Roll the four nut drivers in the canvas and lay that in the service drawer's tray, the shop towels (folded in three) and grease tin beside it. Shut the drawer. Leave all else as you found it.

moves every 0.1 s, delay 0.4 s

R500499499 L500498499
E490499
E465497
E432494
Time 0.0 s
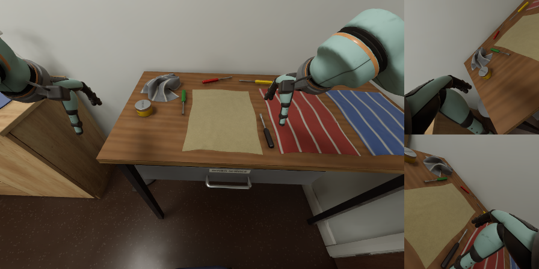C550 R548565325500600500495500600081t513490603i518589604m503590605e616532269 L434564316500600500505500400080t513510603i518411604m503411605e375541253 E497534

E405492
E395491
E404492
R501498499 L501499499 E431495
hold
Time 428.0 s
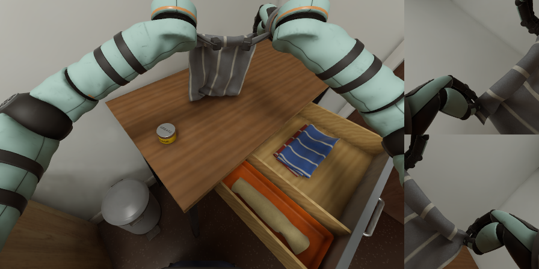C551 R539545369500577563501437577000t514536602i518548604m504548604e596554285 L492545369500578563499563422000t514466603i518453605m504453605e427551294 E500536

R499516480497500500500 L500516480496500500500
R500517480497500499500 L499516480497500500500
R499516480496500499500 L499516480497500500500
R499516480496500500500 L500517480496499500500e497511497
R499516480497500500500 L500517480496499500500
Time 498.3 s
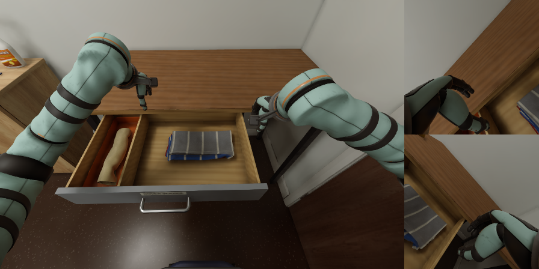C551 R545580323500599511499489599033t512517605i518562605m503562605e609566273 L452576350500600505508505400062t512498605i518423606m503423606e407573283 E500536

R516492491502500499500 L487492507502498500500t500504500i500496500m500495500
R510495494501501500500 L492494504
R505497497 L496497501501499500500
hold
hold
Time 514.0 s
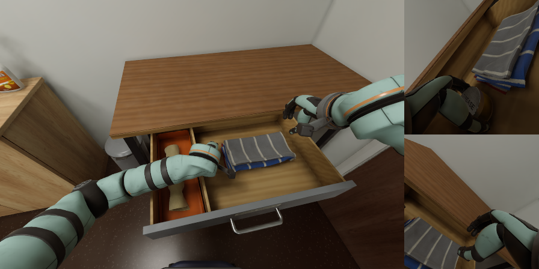C551 R557575317500599517501483599033t512517605i518562605m503562605e621562259 L509627322502600507480507402069t512501605i518419605m503420605e432599276 E500536

L500496499
L500492499
L499488499
L499485499
L499482499
L499479499
L499473499501500500500
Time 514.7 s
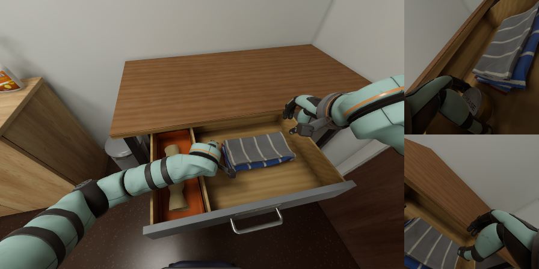C551 R557575317500599517501483599033t512517605i518562605m503562605e621562259 L509625321502600507480507402072t513503605i518418605m503419605e433598276 E500536

L499468499502500500500e504490508
L499463498503500500500e505488510
L499460498504500500500
L497462499504500500500
L493464499503499499500
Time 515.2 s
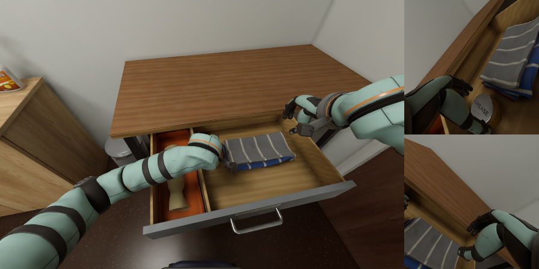C551 R557575317500599517501483599033t512517605i518562605m503562605e621562259 L509614321502600508480508402072t513503605i518418605m503419605e435595279 E500536

L487466498503497499500
L483468498503496500500
L480472498502496500500e496493504
L478477498501496500500e492494503
L474482497501497500500e485493503
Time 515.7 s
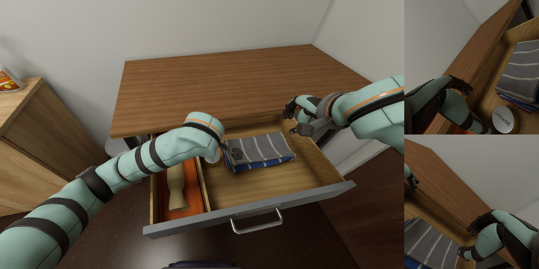C551 R557575317500599517501483599033t512517605i518562605m503562605e621562259 L507594321503599514481515403072t513503605i518418605m503419605e437591282 E500536

L470485496500497501500e471484506
L464487496500497501500e455471507
L458488495500496500500e444463503
L452489494499496500500e441464495
L449489494499496500500e447476485
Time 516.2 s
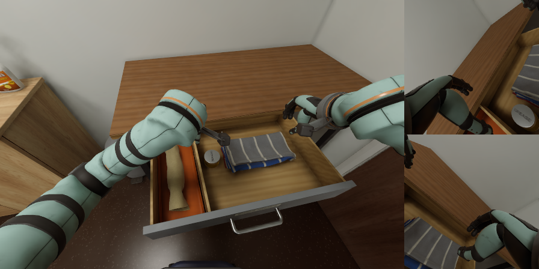C551 R557575317500599517501483599033t512517605i518562605m503562605e621562259 L495582321503598518488518402072t513503605i518418605m503419605e429586285 E500536

L449490494499497500500
L449491494499497500500
L451492494500497501500e464501471
L455493495500497501500e470504471
L461495496e476504473
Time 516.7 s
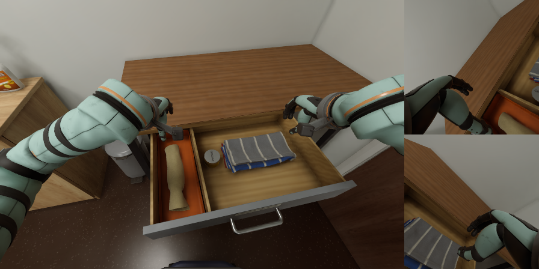C551 R558575317500599517501483599033t512517605i518562605m503562605e622562259 L468576318501598518494518402072t513503605i518418605m503419605e400571280 E500536

L467496496500498500500e481504476
L476497496500498501500e488503483
L485497497
L493497499
L498498499500499500500
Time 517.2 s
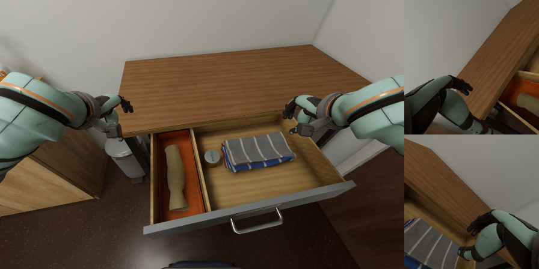C551 R558575318500599517501483599033t512517605i518562605m503562605e622562259 L447573316501598518498518402072t513503605i518418605m503419605e384572264 E500536

hold
L500499499
B499500500
B493497504
B482492510
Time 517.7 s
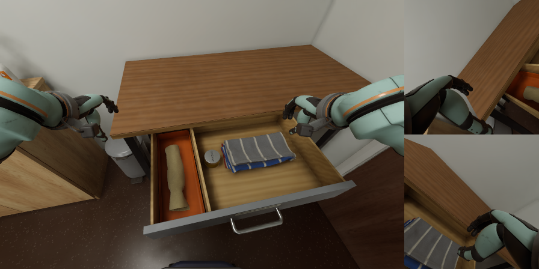C551 R558575318500599517501483599033t512517605i518562605m503562605e622562259 L441572316500598518500518402072t513503605i518418605m503419605e382572261 E500536

B470487516
B460483522
B451479526
B446477529
B445476530
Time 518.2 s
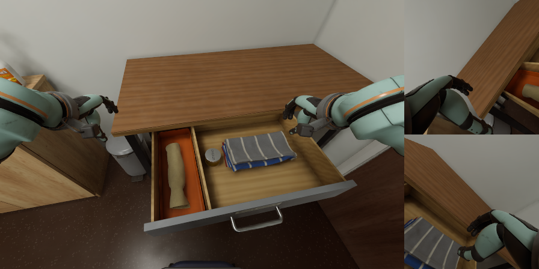C551 R558575317500599517501483599033t512517605i518562605m503562605e623562256 L441573315500599517500517401072t513503605i518418605m503419605e383571256 E500536

B446477529
B450479527
B458482523
B468486517
B480491511
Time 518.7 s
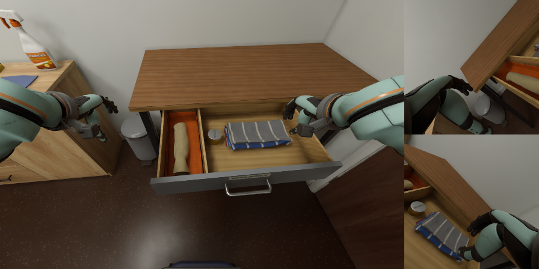C551 R558575318500598517501483598033t512517605i518562605m503562605e622563258 L441572316500598518500518402072t513503605i518418605m503419605e383573258 E500536

hold
hold
hold
hold
hold
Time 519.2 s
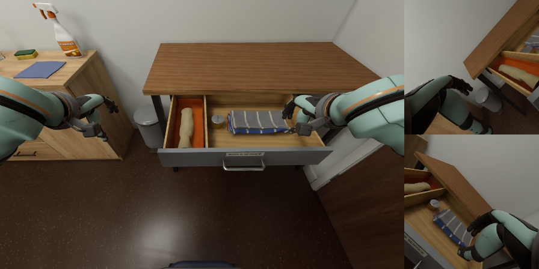C550 R557575319500598517501483598033t512517605i518562605m503562605e621563261 L441572317500598518500518402072t513503605i518418605m503419605e382573263 E500536

hold
hold
hold
R502503498501500500500
R505508496502499500500t500503500i500497500m500497500
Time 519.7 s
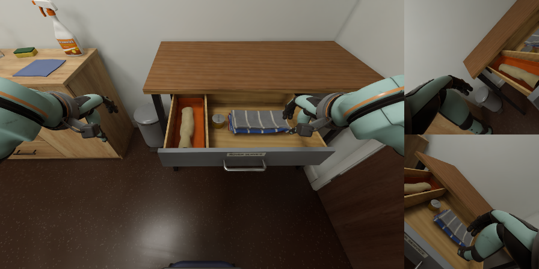C551 R558575318500598517501483598033t512517605i518562605m503562605e622562260 L441572316500598518500518402072t513503605i518418605m503419605e382572262 E500536

R508515494504499500500t501504500m500498500
R510521493505498500500t500503500m500498500
R512525492506498500500
R513528492507498500500t500506499i500496499m500497499
R511528492508498500500t500504500i500495500m500495500
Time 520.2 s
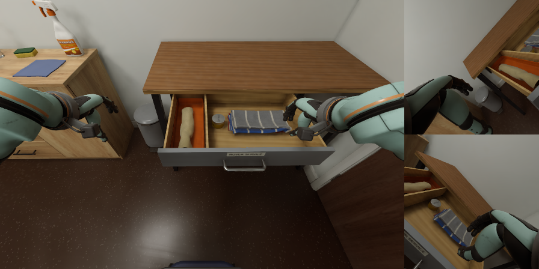C551 R559578317500598519500481598030t512518605i518561605m503561605e624566254 L441573316500598518500518402072t513503605i518418605m503419605e382572261 E500536

R509525493508499500500t500502500i500498500m500499500
R507523494509499500500t500506499i500496500m500498500
R505521495510499501500t500503500m500496500
R504520495510500501500t500503500i500496500m500495500
R504520495511500500500t500502500i500496500m500495500
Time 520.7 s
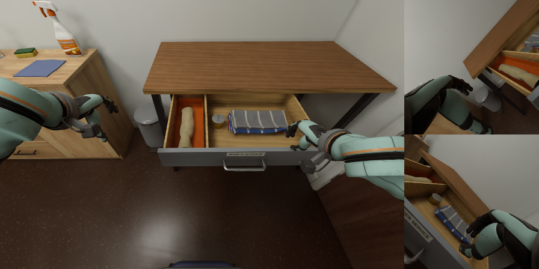C551 R565593314499595532496468595020t513524604i518556605m503557605e627579236 L441573316500598518500518402072t513503605i518418605m503419605e382573261 E500536

R504519495512500500500t500499500i500499500m500499500
R504518495513500501500t500504499i500498499m500499499
R503517496512500501500t500500501i500498500m500498500
R502515498511500500500t500503500i500496500m500496500
R501514500510500500500t500503501
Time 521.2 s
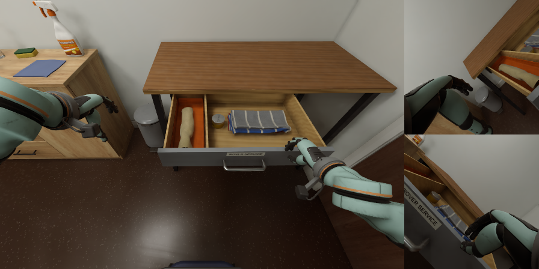C551 R568605312497587549496451587011t513527604i518551605m503552605e624591218 L441573316500598518500518402072t513503605i518418605m503419605e382573261 E500536

R500514502509501500500t500502500i500499500m500499500
R500513504509502500500t500507498i499497499m500498499
R500511506508502500500t500504500i500496500m500496500
R500507505506502500500t500504500
R500504503505501500500i500497501m500496501
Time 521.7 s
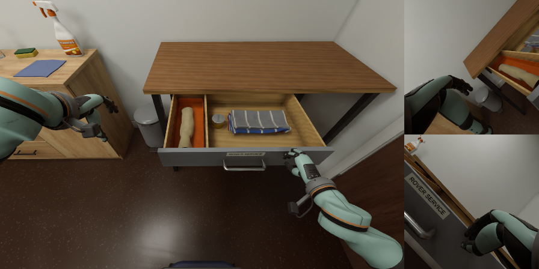C551 R569614312496575566496434575005t513530605i518547605m503548605e615602205 L441573316500598518500518402072t513503605i518418605m503419605e382573262 E500536

R500502501t500501500i500499500m501500500
R500500500t500505498i499496498m500498499
Rt501511496i499492496m500496498
hold
Rt501505499i500499499m500499500
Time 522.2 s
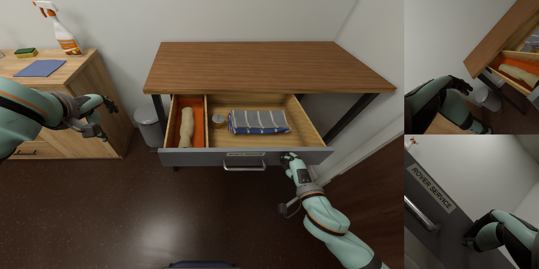C551 R569619315498567574498426567000t513534604i518544606m503544605e606609202 L441573316500598518500518402072t513503605i518418605m503419605e382573262 E500536

R500498500500501500500
R500498501t501504499
R500498503500501500500t501505498
R500499505i501499500m500499500
R500499506500501500500
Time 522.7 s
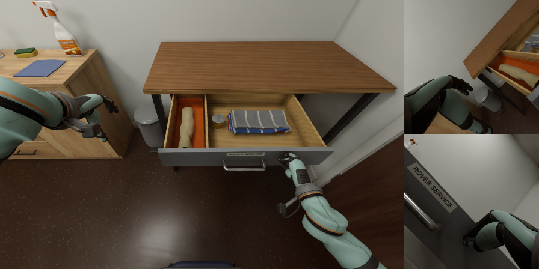C551 R569619315499567574499426567000t511534605i517541605m504542605e606609202 L441573316500598518500518402072t513503605i518418605m503419605e382573262 E500536

R500499507
R500500508i500499499
R500499509
R500499511
R500499511
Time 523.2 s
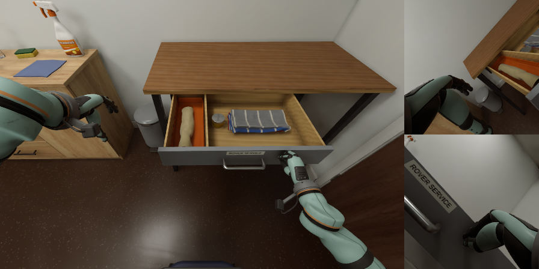C551 R569619318500567574499426567000t512535604i519542605m504541604e605611205 L441573316500598518500518402072t513503605i518418605m503419605e382573262 E500536

R500499512
R500499513
R500499514
R500499514
R500499515e500499517
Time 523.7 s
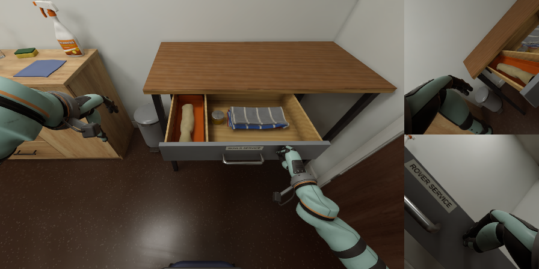C551 R569619325500567574499426567000t512534604i518540605m504540604e605611211 L441573316500598518500518402072t513503605i518418605m503419605e382573262 E500536

R500499516t501504499e500499518
R500499517e499500519
R500499518e499500520
R500499520i500501500e498499521 L500498499
R500498521e497499521
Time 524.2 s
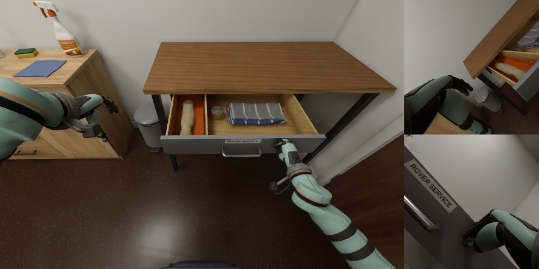C551 R569619332500567574500426567000t512534604i518540605m504540604e604612219 L441573316500598518500518402072t513503605i518418605m503419605e382573262 E500536

R500498522e496498522
R500498522e496498522
R500498523t500505498e495497523
R500499523e495497523
R500499523e494497523
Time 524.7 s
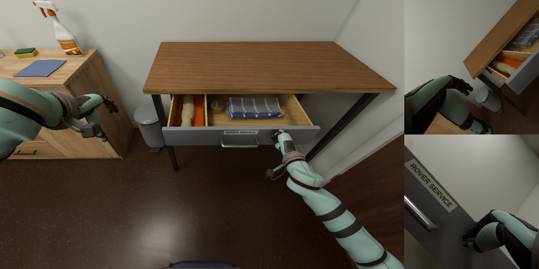C551 R569619343500567574499426567000t512534604i518540605m504540604e603611229 L441573316500598518500518402072t513503605i518418605m503419605e382572262 E500536

R500498523e493496523
R500498523e493495522
R501498523e492495522
R501498522e492495522
R500498522e492495521
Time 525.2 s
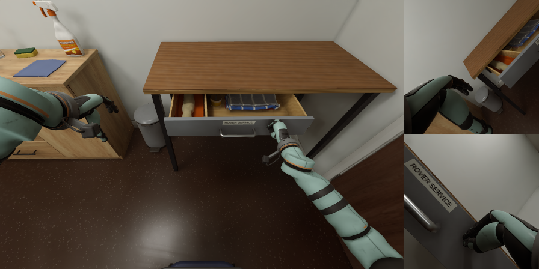C551 R569619356500567574499426567000t511534604i518540605m504540604e600610241 L441573316500598518500518402072t513503605i518418605m503419605e382572262 E500536

R500498521t500504499e491495521
R500498520e490495519
R500498518e490494518
R500498517e491494517
R500498516e491495516
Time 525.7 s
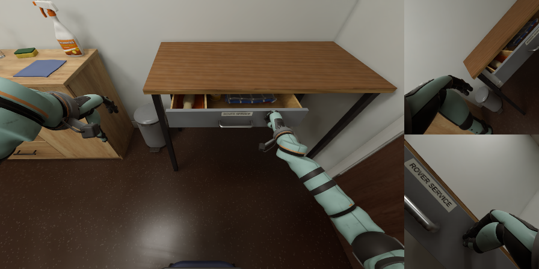C551 R569619369500567574500426567000t511534604i518540605m504540604e596607251 L441572316500598518500518402072t513503605i518418605m503419605e382572261 E500536

R500498514e491495515
R500498513e491494514
R500498513e490494513
R500498513e489495513
R500498512e490495513
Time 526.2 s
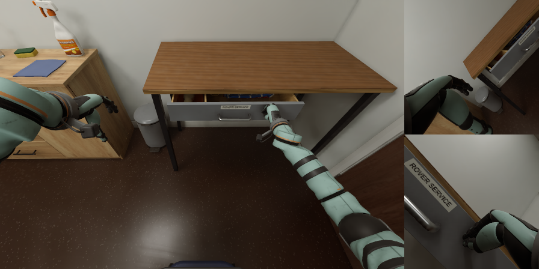C551 R569619378500567574499426567000t511534604i518540605m504540604e592604259 L441572316500598518500518402072t513503605i518418605m503419605e382572261 E500536

R501499511500501500500e490495513
R501499511
R500498509
R500498507
R500498505
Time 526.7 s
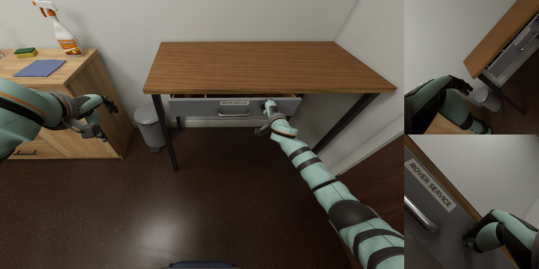C551 R569619385500567574500426567000t511534604i518540605m504540604e587602266 L441572316500598518500518402072t513503605i518418605m503419605e382572261 E500536

R500498503
R500498501
hold
hold
hold
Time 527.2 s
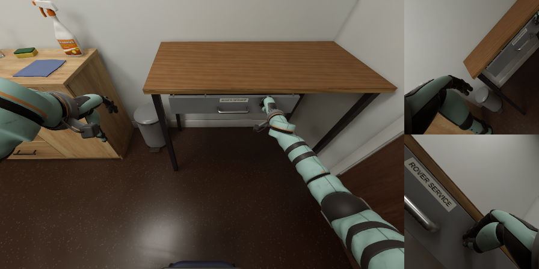C551 R569619389501567574500426567000t511534604i518540605m504540604e584600269 L441572315500598518500518402072t513503605i518418605m503419605e382572261 E500536

R500498500
hold
R500498501
R500498502
R500498503
R500498503
R500498504
R500498504
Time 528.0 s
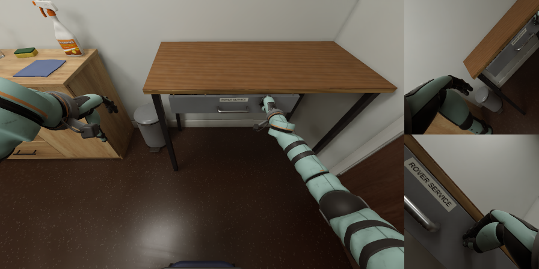C551 R569619390500567574500426567000t511534604i518540605m504540604e583600270 L441572316500598518500518402072t513503605i518418605m503419605e382572261 E500536

R500498504
R500498505
R501498505
R500498505
R500498505
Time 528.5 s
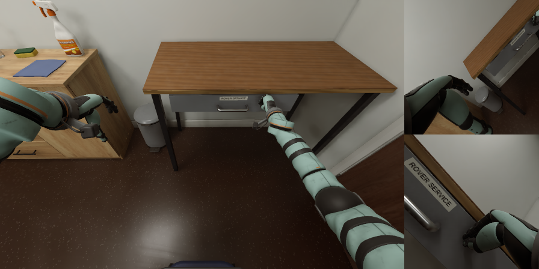C551 R569619393500567574500426567000t511534604i518540605m504540604e580599272 L441572316500598518500518402072t513503605i518418605m503419605e382572261 E500536

R500499499
hold
Ri501502500
R501498499
hold
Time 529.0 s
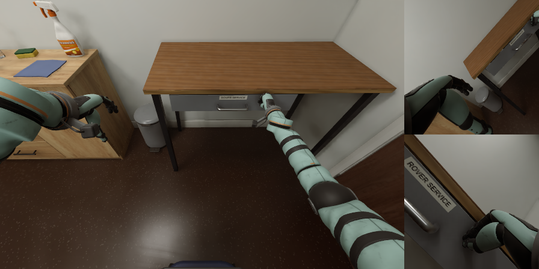C551 R569619395501567574500426567000t511533605i518540605m504538603e578598274 L441572316500598518500518402072t513503605i518418605m503419605e382573262 E500536

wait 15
Ri500501500
Rm500503501
hold
hold
Rt501504498
R500497499
R501497496
R501497491m499503502
R501497484500499500500t500501499i501504501m500503501
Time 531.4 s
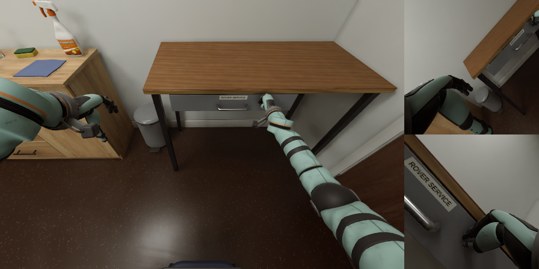C551 R569619394501567574500426567000t512533604i518540605m504539603e579598274 L441572316500598518500518402072t513503605i518418605m503419605e382572261 E500536

R501496480t500497500i501507501m500505501
R501496478t500494500i501509501m500506501
R501496478i500509501
R500496479t500495500i500510500m500505500
R501495479499500501500i499506500m500504500
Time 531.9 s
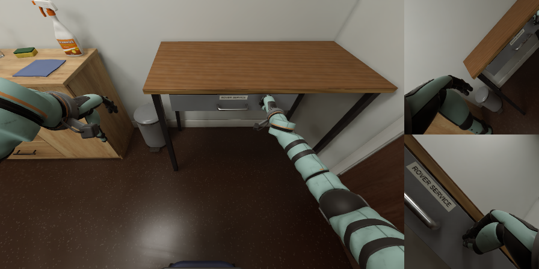C551 R569618388500567574500426567000t511533603i519541605m504543605e585600268 L441572315500598518500518402072t513503605i518418605m503419605e382572261 E500536

R501493478497500501500t501495501i499506500m500506500
R501492477496500500500m500505500
R500491476495500500500t501493501i500507500m500508500e522491490
R500491476495499500500t500497500i500503500m500504500
R500490477494499500500t500493500i500507500m500508500
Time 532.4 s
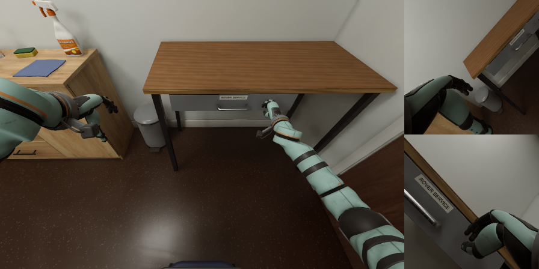C551 R569616377500569573500427569013t512526604i518553606m503551605e595603259 L441572315500598518500518402072t513503605i518418605m503419605e382572261 E500536

R500489477494500500500t500499500i500501499m500502500
R500488477494500500500t500494500i500506499m500507500
R500487478494500500500t501498500i500502500m500502500
R499485478493500500500t501493500i500507500m500507500
R499484478493500500500t500497500i500502500m500502500
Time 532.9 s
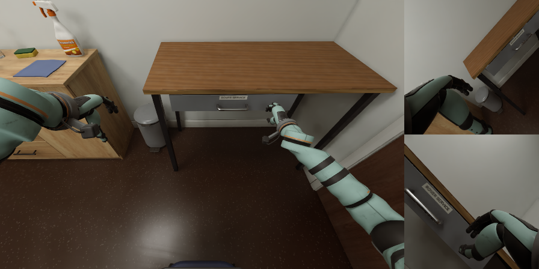C551 R569612364500576566500434576029t512519604i518560606m503560605e606598253 L441573316500598518500518402072t513503605i518418605m503419605e382572261 E500536

R498480477492500500500t500493500i500507500m500507500e515482499
R498477476491500500500t500498500i500502500m500502500
R498475476491500500500t500493500i500507500m500507500
R498474477491500500500t500498500i500502500m500502500
R498475478491500500500t500493500i500507500m500507500
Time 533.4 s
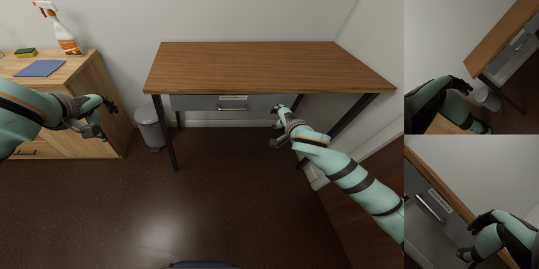C551 R568604350500584554500446584043t513512605i518567605m503567605e614592249 L441573316500598518500518402072t513503605i518418605m503419605e382572261 E500536

R498476480491500500500t500497500i500502500m500502500
R498478483492500500500t500492500i500507500m500507500
R498481487494500500500t500497500i499503500m500502500
R499486491496500500500t500492500i499508500m500507500
R500491494t500491500i500508500m500509500
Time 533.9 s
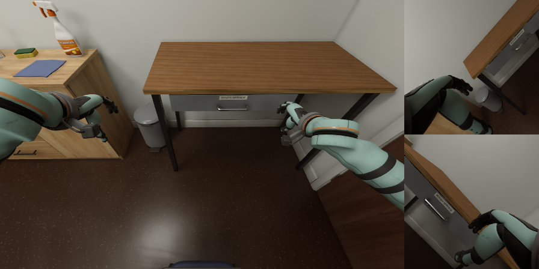C551 R567593338500591541500459591055t513506605i518573605m503573605e620581250 L441573316500598518500518402072t513503605i518418605m503419605e382573261 E500536

R500495497499500500500i500508500
hold
R500498499
hold
hold
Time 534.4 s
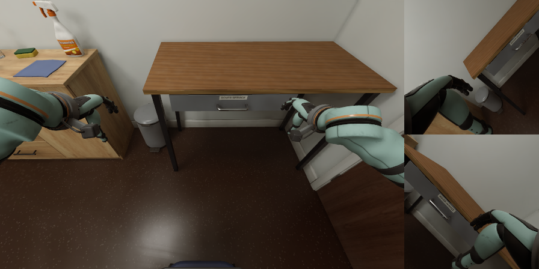C551 R567588334500594534499466594077t512495605i518584606m503583606e622576251 L441573316500598518500518402072t513503605i518418605m503419605e382573261 E500536

hold
hold
hold
hold
hold
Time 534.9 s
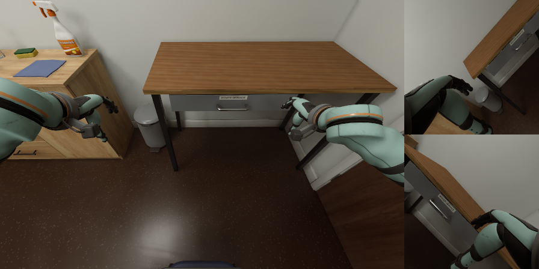C551 R567587334500594534499466594079t512494605i518585605m503585605e622576251 L441573316500598518500518402072t513503605i518418605m503419605e382572261 E500536

hold
hold
hold
hold
hold
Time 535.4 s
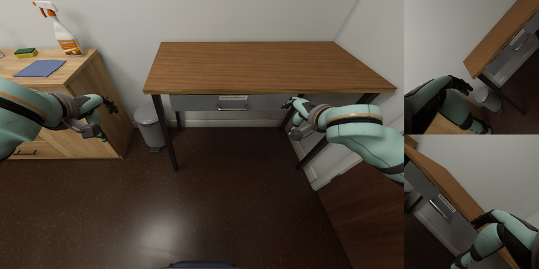C551 R567587334500594534500466594079t512494605i518585605m503585605e622576251 L441573316500598518500518402072t513503605i518418605m503419605e382572261 E500536

done
